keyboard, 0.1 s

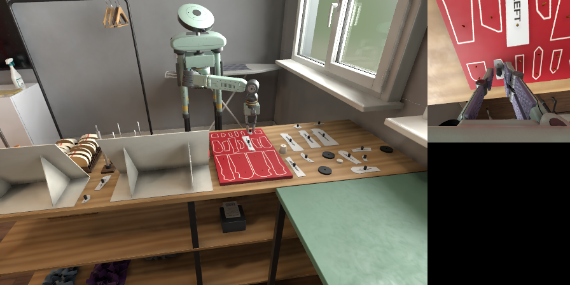R 194 618 1260, 0 100 0, -100 0 2, 21. Base. Camera 666, -2 49 87, 100 4 0

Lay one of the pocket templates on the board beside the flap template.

> d3 r10 w1 z7
